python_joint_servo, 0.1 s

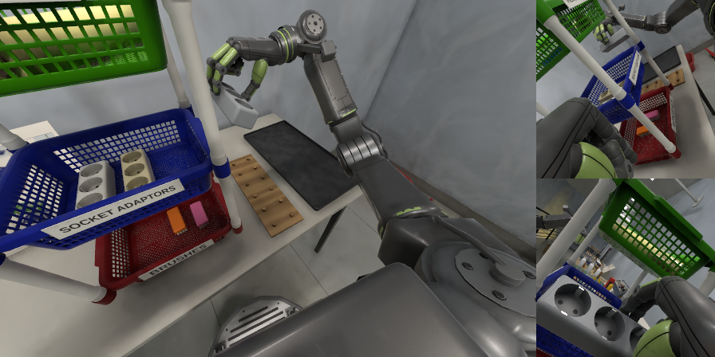R joints 72 27 -23 76 121 -91 -42, 478 -93 372, -10 65 -75, -10 75 66, 42, tips 15 16 124, 24 73 125, 7 73 125, -10 42 56, -22 42 51. L joints 111 114 -65 106 145 -102 -42, 197 425 341, 15 -27 -95, -48 82 -30, 0, tips 21 -44 80, 17 -48 124, 6 -44 74, -10 -40 66, -22 -39 59. Torso joints 305. Base. Head -22 48. Camera 94 -27 532, 62 -25 -74, -38 -93 0
right.servo_j([1.248, 0.470, -0.410, 1.328, 2.110, -1.582, -0.740])
right.gripper.move(0.042)
right.move_thumb(0.015, 0.016, 0.124)
right.move_index(0.024, 0.073, 0.125)
right.move_middle(0.007, 0.073, 0.125)
right.move_ring(-0.010, 0.042, 0.056)
right.move_little(-0.022, 0.042, 0.051)
left.servo_j([1.941, 1.997, -1.138, 1.847, 2.528, -1.777, -0.738])
left.gripper.move(0.000)
left.move_thumb(0.021, -0.044, 0.080)
left.move_index(0.017, -0.048, 0.124)
left.move_middle(0.006, -0.044, 0.074)
left.move_ring(-0.010, -0.040, 0.066)
left.move_little(-0.022, -0.039, 0.059)
torso.move(0.305)
base.move(0.000, 0.000, 0.000)
head.move(-0.385, 0.837)

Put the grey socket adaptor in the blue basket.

right.servo_j([1.255, 0.457, -0.419, 1.317, 2.125, -1.578, -0.760])
right.gripper.move(0.027)
right.move_thumb(0.017, 0.038, 0.120)
right.move_index(0.023, 0.064, 0.123)
right.move_middle(0.006, 0.063, 0.122)
right.move_ring(-0.011, 0.042, 0.057)
right.move_little(-0.021, 0.041, 0.052)
left.servo_j([1.942, 1.996, -1.136, 1.849, 2.529, -1.776, -0.735])
left.move_thumb(0.022, -0.045, 0.081)
left.move_index(0.017, -0.048, 0.125)
left.move_little(-0.022, -0.038, 0.060)
